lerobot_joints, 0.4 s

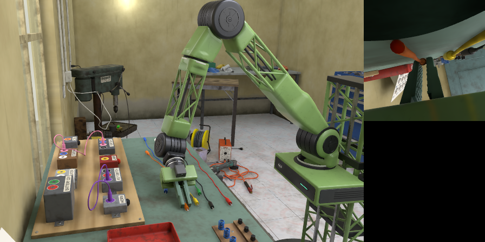R joints -12 43 121 87 60 19, 699 351 857, -9 86 -50, -99 -10 0, 10. Torso joints 550. Base. Camera 882 1216 1374, -18 -95 -27, -98 18 2
{"j1.pos": -12.2, "j2.pos": 42.7, "j3.pos": 121.1, "j4.pos": 87.0, "j5.pos": 59.7, "j6.pos": 18.6, "grip.pos": 10, "t1.pos": 550.3, "forward.pos": 0.0, "left.pos": 0.0, "turn_left.pos": 0.0}

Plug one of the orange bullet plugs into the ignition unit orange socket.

{"j1.pos": -11.5, "j2.pos": 39.2, "j3.pos": 119.3, "j4.pos": 80.6, "j5.pos": 58.3, "j6.pos": 21.8, "grip.pos": 0, "t1.pos": 550.3, "forward.pos": 0.0, "left.pos": 0.1, "turn_left.pos": 0.0}
